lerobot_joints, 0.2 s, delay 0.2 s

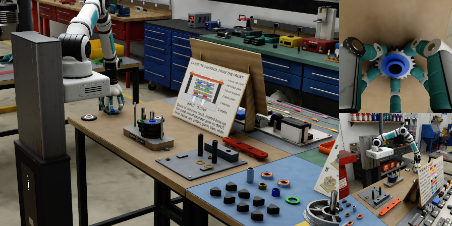R joints -45 59 90 0 30 13, 459 404 6, 0 1 -100, 85 53 0, 52, tips 0 -34 146, 32 -10 146, 20 27 146, -20 27 146, -32 -11 146. Torso joints 839. Base. Camera -803 -1834 817, 56 77 -31, 81 -59 2
{"j1.pos": -45.2, "j2.pos": 59.0, "j3.pos": 90.2, "j4.pos": 0.4, "j5.pos": 30.4, "j6.pos": 13.0, "grip.pos": 33, "thumb_x.pos": 0.0, "thumb_y.pos": -34.2, "thumb_z.pos": 145.8, "index_x.pos": 32.5, "index_y.pos": -10.4, "index_z.pos": 145.8, "middle_x.pos": 19.9, "middle_y.pos": 27.3, "middle_z.pos": 146.0, "ring_x.pos": -20.0, "ring_y.pos": 27.2, "ring_z.pos": 145.8, "little_x.pos": -32.4, "little_y.pos": -10.6, "little_z.pos": 145.6, "t1.pos": 838.7, "forward.pos": 0.0, "left.pos": 0.0, "turn_left.pos": 0.0}

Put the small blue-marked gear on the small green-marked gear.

{"j1.pos": -43.5, "j2.pos": 49.3, "j3.pos": 98.2, "j4.pos": 0.5, "j5.pos": 32.1, "j6.pos": 10.8, "grip.pos": 23, "thumb_x.pos": 0.0, "thumb_y.pos": -8.3, "thumb_z.pos": 133.3, "index_x.pos": -1.5, "index_y.pos": -0.3, "index_z.pos": 126.8, "middle_x.pos": -1.5, "middle_y.pos": -2.0, "middle_z.pos": 125.5, "ring_x.pos": 0.9, "ring_y.pos": -1.8, "ring_z.pos": 125.9, "little_x.pos": 1.2, "little_y.pos": 0.2, "little_z.pos": 125.8, "t1.pos": 838.8, "forward.pos": 0.0, "left.pos": 0.0, "turn_left.pos": 0.0}
